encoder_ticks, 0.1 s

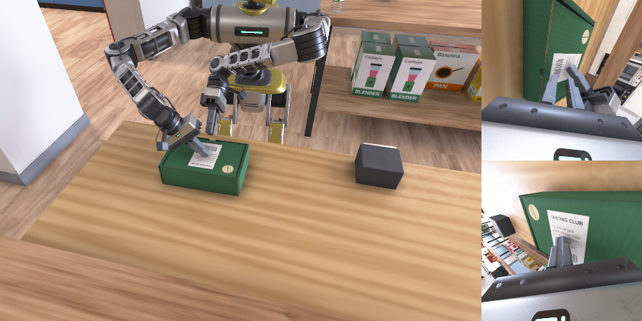R joints 81 42 -87 82 -62 66 -154, 503 -106 93, -6 62 -79, 8 -78 -62, 0. L joints 103 -6 -110 107 -132 84 26, 428 -100 120, 76 -8 -65, 64 -7 76, 18. Torso joints 357. Base. Camera 1183 76 711, -73 -8 -68, -11 99 0
2974,2521,1058,2979,1339,2801,297,0,3215,1980,797,3262,549,3007,2348,18,357,0,0,2048

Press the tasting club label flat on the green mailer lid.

2981,2520,1059,2979,1338,2809,304,0,3239,2031,812,3316,576,3001,2316,27,357,0,0,2048
